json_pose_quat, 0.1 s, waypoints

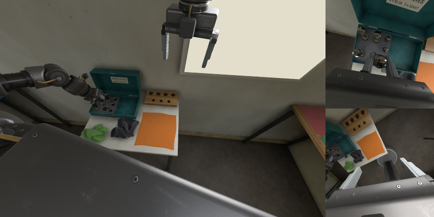R 450 75 534, 0 0 -100, 0 -100 0, 110. L 443 570 163, 41 10 -91, 25 -97 0, 31. Base. Head 20 55. Camera 118 25 741, 54 20 -82, 34 -94 0
{"right": {"position": [0.450, 0.075, 0.534], "rotation": [0.000, 1.000, 0.000, 0.000], "gripper": 0.110}, "left": {"position": [0.443, 0.570, 0.163], "rotation": [0.026, -0.969, -0.121, -0.215], "gripper": 0.031}, "base": [0.000, 0.000, 0.000], "head": [0.348, 0.959]}

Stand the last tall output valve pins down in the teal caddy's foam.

{"right": {"position": [0.451, 0.074, 0.534]}, "left": {"position": [0.439, 0.584, 0.159], "gripper": 0.028}, "base": [0.000, 0.000, -0.001], "head": [0.350, 0.958]}
